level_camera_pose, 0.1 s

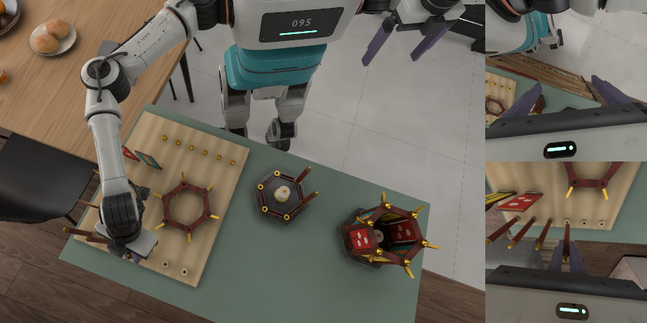R -247 795 9, -15 94 -31, 90 0 -44, 15. L 422 589 504, 0 100 0, 99 0 16, 128. Base. Camera 1772, 5 94 33, 100 -5 0
R438699252485594469590500456015 L605647376500600500599500516128 B500500500

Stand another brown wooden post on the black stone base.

R444693256485594469590501456000 L606647376
